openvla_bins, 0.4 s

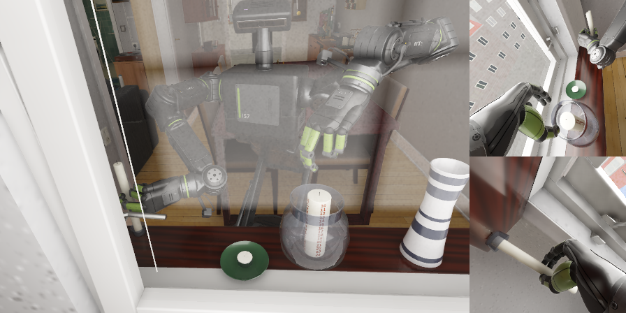R -271 101 712, -92 -12 36, -37 48 -80, 15, tips 14 31 124, 23 61 125, 5 61 125, -10 43 56, -22 42 51. L 175 2 551, 7 87 49, 82 -33 47, 51, tips 15 -14 125, 24 -80 126, 7 -80 126, -10 -40 66, -21 -39 59. Camera 544, -7 -87 -48

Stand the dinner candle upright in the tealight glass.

128 129 129 128 128 128 2 128 128 128 128 128 128 128 128 128 128 128 128 128 128 128 128 128 128 128 128 128 134 128 128 128 128 128 128 128 128 128 128 128 128 128 128 128
